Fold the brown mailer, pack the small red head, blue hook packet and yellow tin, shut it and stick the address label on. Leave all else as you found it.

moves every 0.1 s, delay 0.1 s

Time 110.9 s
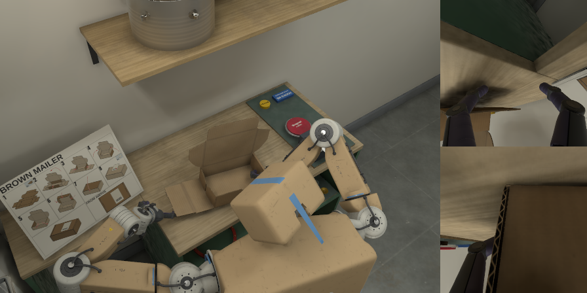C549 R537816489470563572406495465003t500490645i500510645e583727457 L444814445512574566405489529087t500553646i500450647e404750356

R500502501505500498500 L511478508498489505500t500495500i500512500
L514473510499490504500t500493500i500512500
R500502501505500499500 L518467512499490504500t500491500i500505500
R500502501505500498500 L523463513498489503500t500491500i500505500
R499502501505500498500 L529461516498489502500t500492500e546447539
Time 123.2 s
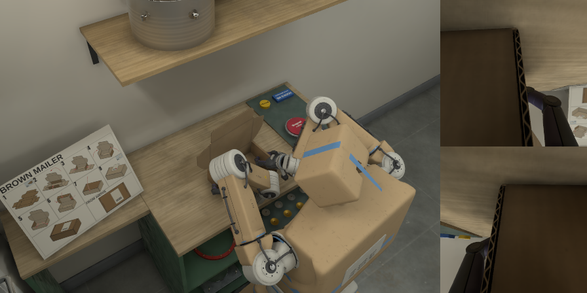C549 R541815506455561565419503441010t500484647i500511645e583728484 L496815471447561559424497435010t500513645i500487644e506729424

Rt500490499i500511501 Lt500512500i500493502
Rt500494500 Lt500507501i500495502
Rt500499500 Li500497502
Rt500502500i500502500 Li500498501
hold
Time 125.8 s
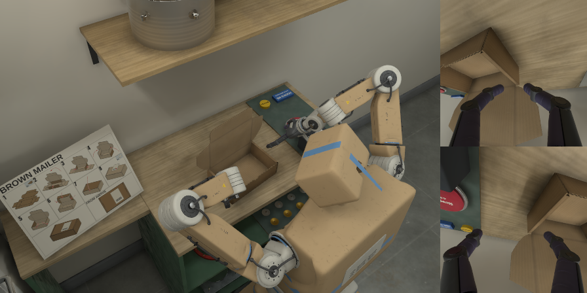C549 R559790515455581538440504420120t500431647i500568648e634711503 L496792459488576564403505476034t500526646i500475647e474716379

R530499534495487489500t500497499e535526518 L493494487500519498500
R531503535495487489500t500499500e525522512 L494495487502519498500
R529505535496487490500e517517508 L493495487503519498500
R529505536496486491500e509517509 L493494486504520498500
R529506536495486491500 L493495486505519498500
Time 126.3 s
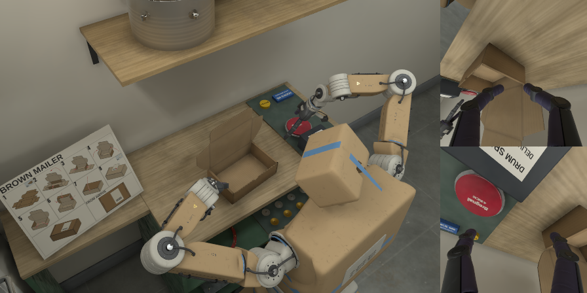C549 R576792535464592518465505407126t500425646i500574647e654724511 L492789452516573566401509514034t500526646i500475647e462732354

R528506535495486491500 L493495487507518499500
R524505530496488493500 L493495487508518499500
R519504524497490495500 L493495487508519498500
R511502513498495497500 L493496487509518498500
L493496487510516499500
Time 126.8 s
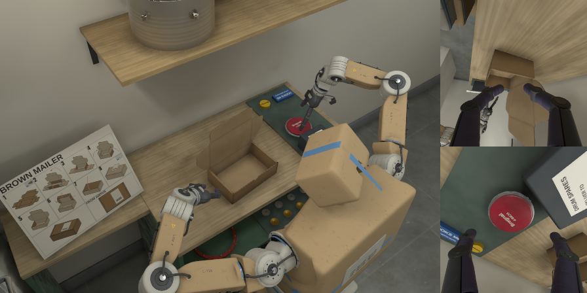C549 R587795549472596504483499401126t500425646i500574647e652726512 L489787446538564566410508544034t500526646i500475647e461742343

R501498499501500499500 L493496487511516499500
L494496488511515499500
R500499499 L496497492507509499500
hold
hold
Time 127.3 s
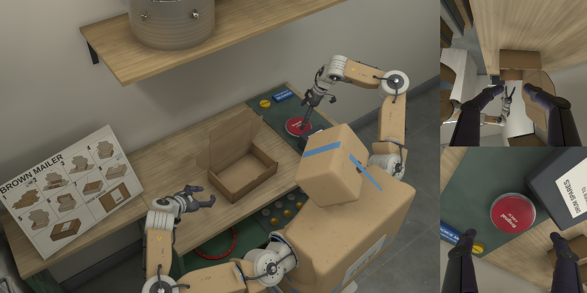C549 R587795549473596504484500401126t500425646i500574647e651725512 L486785441554553566423500563034t500526646i500475647e461749337

L501499500500500500500
R501502500
R501519501
R501535502e502523511
R500537501
R499530501t500506500i500494500
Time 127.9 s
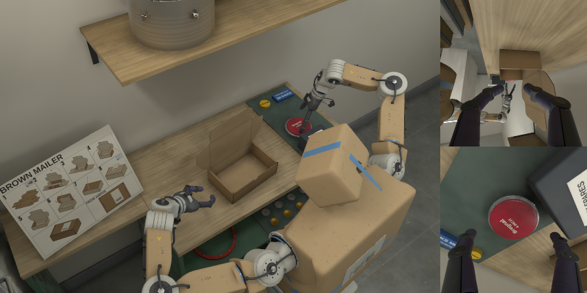C549 R587803549473596504484500401126t500425646i500574647e651730515 L486785441554553566423500563034t500526646i500475647e461749337

R499518500t500512500i500488500
R500508499t500511500i500489500
Rt500501500i500497501
Rt500506502i500489503
Rt500513503i500478504
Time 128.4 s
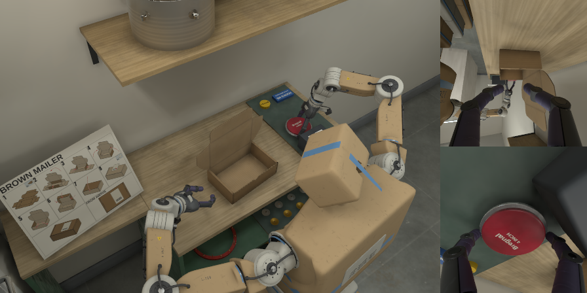C549 R587812550473596504484500401114t500434646i500565647e651735517 L486785441554553566423500563034t500526646i500475647e461749337

R500499500t500517503i500474503
Rt500518502i500473501
R501498499t500519502
R501493499
R501484499
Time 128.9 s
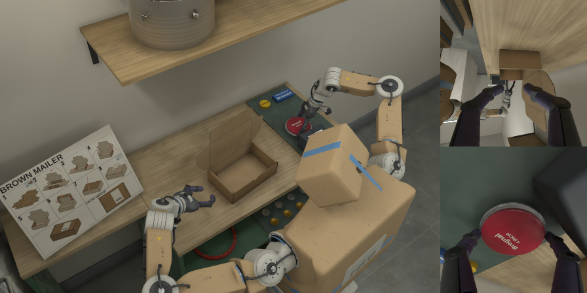C549 R587812550473596504484500401110t500435647i500563648e651735517 L486785441554553566423500563034t500526646i500475647e461749337

R504468498
R508457498
R506469498
R503487498
hold
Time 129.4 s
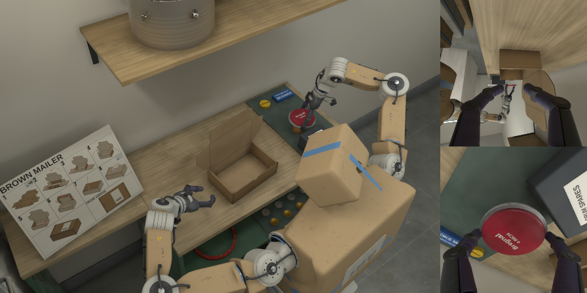C549 R589798549472596505483500401110t500436647i500563647e652729514 L486785441554553566423500563034t500526646i500475647e461749337

hold
R494485486
R487474472
R478477464
R470488462500500500500
